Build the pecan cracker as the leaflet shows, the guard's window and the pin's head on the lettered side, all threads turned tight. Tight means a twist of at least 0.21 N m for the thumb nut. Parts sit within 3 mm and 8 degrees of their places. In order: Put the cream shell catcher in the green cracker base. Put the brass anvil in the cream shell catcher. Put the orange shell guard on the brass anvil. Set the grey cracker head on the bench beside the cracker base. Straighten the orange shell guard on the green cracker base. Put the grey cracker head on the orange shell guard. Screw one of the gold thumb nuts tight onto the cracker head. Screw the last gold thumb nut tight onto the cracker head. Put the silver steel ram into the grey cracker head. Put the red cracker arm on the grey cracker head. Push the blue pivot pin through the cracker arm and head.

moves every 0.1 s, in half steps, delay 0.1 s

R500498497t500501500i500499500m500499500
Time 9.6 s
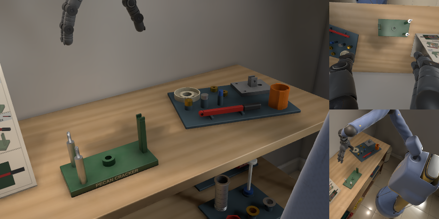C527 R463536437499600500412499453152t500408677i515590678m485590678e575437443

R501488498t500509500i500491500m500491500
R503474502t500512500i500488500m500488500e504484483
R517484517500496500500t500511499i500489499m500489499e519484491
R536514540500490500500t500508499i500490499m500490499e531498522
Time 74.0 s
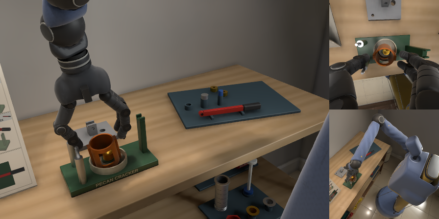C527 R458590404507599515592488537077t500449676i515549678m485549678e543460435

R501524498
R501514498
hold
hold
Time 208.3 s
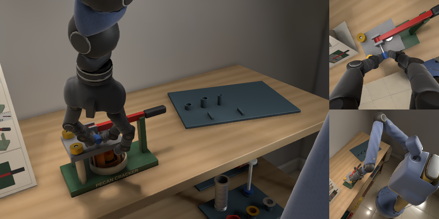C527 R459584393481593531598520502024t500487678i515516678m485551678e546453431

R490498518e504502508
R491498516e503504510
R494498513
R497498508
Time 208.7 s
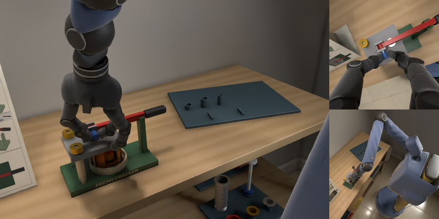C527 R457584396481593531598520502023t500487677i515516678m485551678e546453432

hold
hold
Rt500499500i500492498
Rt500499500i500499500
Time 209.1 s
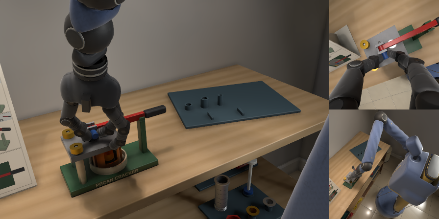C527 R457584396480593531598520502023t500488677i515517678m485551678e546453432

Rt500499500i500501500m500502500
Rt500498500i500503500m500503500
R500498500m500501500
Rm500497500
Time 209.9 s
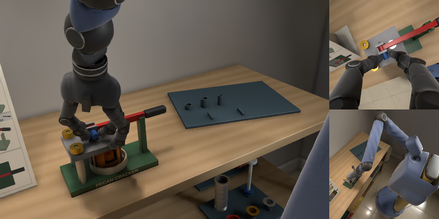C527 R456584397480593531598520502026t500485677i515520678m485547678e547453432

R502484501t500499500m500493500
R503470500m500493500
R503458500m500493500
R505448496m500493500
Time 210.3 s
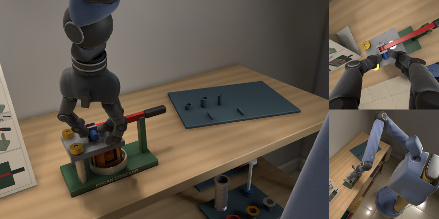C527 R457578397480593531598520502023t500484678i515520678m485538678e549450432

R507436490t500497499i500504500m500493500
R512424484t500490499m500493500
R512426479i500504500m500493500e530462485
R512442484m500493500e523470484
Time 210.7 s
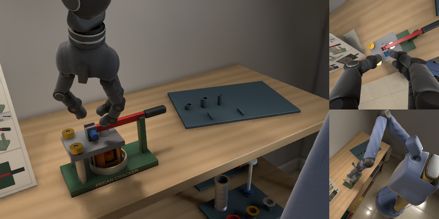C527 R458565395480593531598520502026t500478677i515523678m485531678e555442429

R506464487m500494500e513484492
R501484496e504494498
hold
R501500498
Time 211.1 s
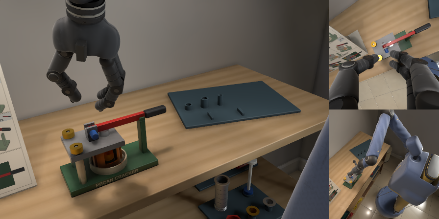C527 R459558393480593531598520502028t500474677i515524678m485525678e557440428

hold
hold
hold
R503498495
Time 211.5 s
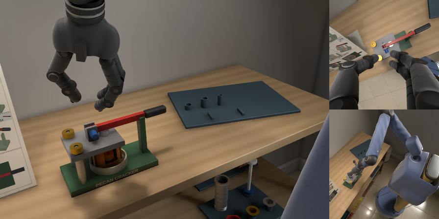C527 R459559393480593531598520502028t500474677i515524678m485524678e557440428

hold
hold
R500496497
hold
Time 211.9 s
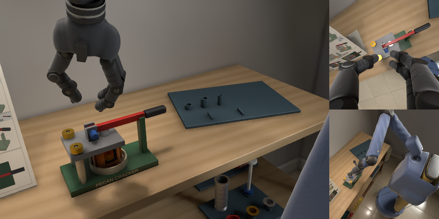C527 R460559392480593531598520502028t500474677i515524678m485524678e557440428

R501498498
hold
hold
hold
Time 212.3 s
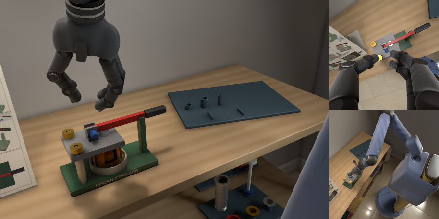C527 R460559392480593531598520502028t500474677i515524678m485524678e557440428

hold
hold
hold
hold
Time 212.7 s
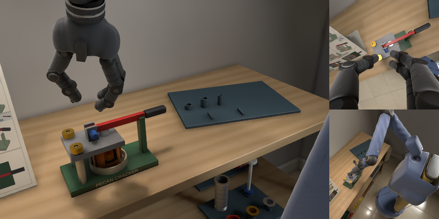C527 R460559392480593531598520502028t500474677i515524678m485524678e557440428

done
